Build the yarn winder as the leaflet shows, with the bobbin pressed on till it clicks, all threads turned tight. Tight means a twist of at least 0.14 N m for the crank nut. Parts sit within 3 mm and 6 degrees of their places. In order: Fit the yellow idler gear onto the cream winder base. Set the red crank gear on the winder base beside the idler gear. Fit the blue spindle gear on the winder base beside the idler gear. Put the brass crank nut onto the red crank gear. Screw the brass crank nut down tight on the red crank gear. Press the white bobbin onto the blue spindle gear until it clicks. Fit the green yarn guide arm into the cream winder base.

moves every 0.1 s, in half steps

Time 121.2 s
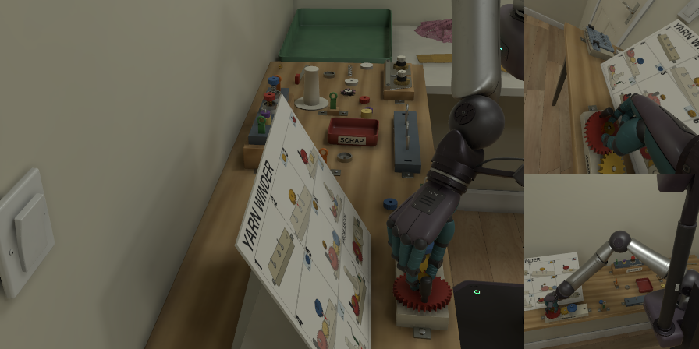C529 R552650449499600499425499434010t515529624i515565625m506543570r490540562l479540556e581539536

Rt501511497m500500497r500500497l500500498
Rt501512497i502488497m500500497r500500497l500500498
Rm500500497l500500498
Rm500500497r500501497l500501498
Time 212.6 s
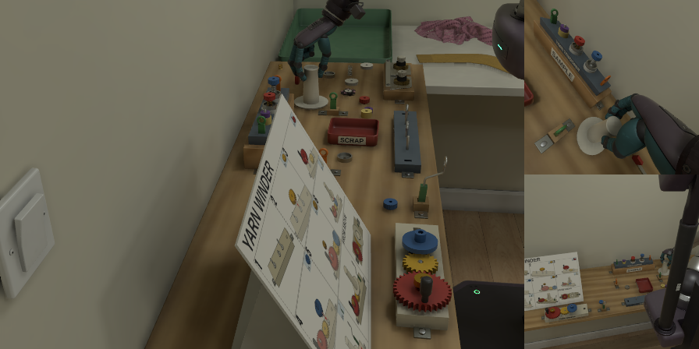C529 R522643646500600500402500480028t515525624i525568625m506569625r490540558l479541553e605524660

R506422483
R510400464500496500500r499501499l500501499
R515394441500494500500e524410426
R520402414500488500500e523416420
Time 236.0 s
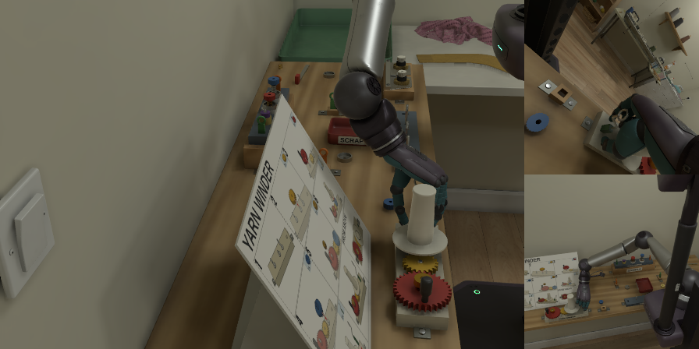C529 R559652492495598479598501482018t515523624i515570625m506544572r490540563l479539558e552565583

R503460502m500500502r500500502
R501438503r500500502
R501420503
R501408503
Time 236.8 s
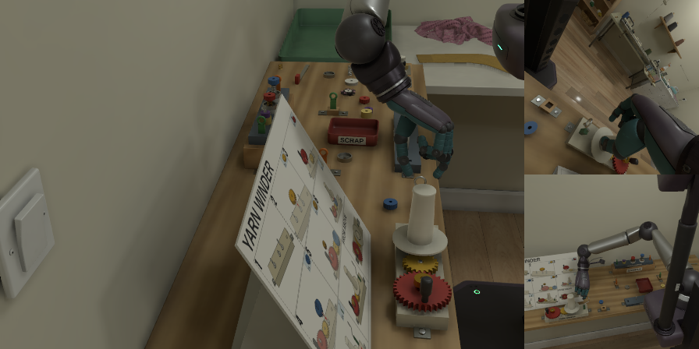C529 R559627492495598479598501482018t515523624i515570625m507544574r490540566l479539560e554551586

R502452501
R502474501
hold
hold
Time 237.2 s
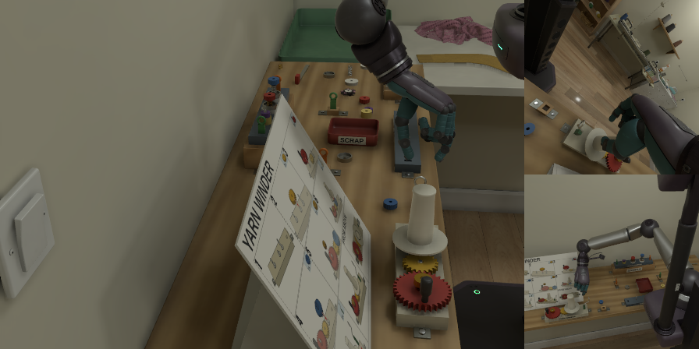C529 R559621492495598479598501482018t515523624i515570625m507544574r490540566l479539560e554547587

hold
hold
hold
hold
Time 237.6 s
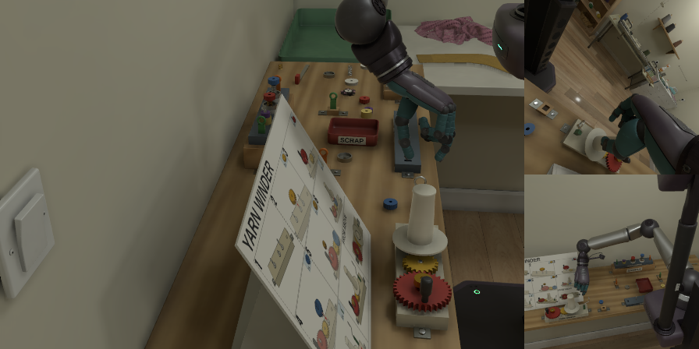C529 R559621492495598479598501482018t515523624i515570625m507544574r490540566l479539560e554547587

hold
hold
hold
hold
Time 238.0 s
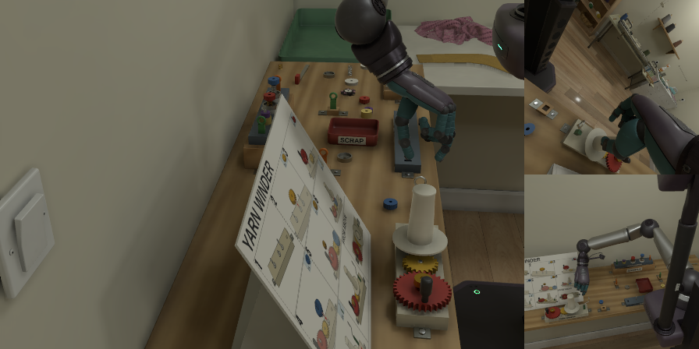C529 R559621492495598479598501482018t515523624i515570625m507544574r490540566l479539560e554547587

done
